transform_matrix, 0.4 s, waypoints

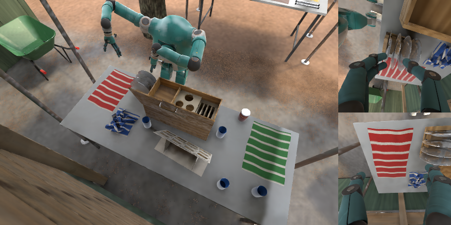R 340 -400 365, 19 -1 -98, 0 100 -1, 126, tips 0 -75 146, 12 74 147, -12 74 147. L 313 -44 290, 4 -25 -97, 98 21 -1, 34, tips 0 26 146, 12 -25 147, -12 -25 147. Base. Camera 1177 551 1382, -43 -23 -87, -42 91 -3
right matrix: -0.981 0.005 0.194 0.340 0.003 1.000 -0.007 -0.400 -0.194 -0.006 -0.981 0.365; gripper: 0.126; thumb: 0.000 -0.075 0.146; index: 0.012 0.074 0.147; middle: -0.012 0.074 0.147
left matrix: -0.204 0.978 0.040 0.313 0.947 0.207 -0.246 -0.044 -0.249 -0.012 -0.968 0.290; gripper: 0.034; thumb: 0.000 0.026 0.146; index: 0.012 -0.025 0.147; middle: -0.012 -0.025 0.147
base: 0.000 0.000 0.000

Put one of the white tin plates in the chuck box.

right matrix: -0.981 0.004 0.194 0.340 0.003 1.000 -0.005 -0.400 -0.194 -0.005 -0.981 0.365
left matrix: 0.002 1.000 -0.004 0.288 0.960 -0.003 -0.279 -0.120 -0.279 -0.003 -0.960 0.269; thumb: 0.000 0.027 0.146
